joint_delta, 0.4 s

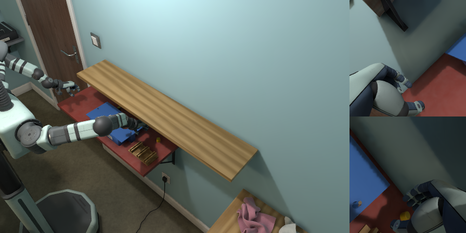R joints 111 43 38 96 21 19 -48, 597 -262 904, 10 0 -99, 99 9 10, 37, tips 12 14 104, 17 64 105, 3 64 106, -11 64 102. L joints 129 64 27 129 18 41 -48, 493 265 955, 26 -9 -96, -97 -5 -26, 18, tips 13 -18 104, 13 -61 105, 5 -36 62, -8 -34 56. Torso joints 768. Base. Camera -100 -1203 2116, 53 50 -69, 70 -72 1

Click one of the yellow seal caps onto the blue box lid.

R482534492425471436450501t500500500i499500500m500500500r500501500 L498500500499498501498499t500501500i500500500m500500500r500500500 B500500500
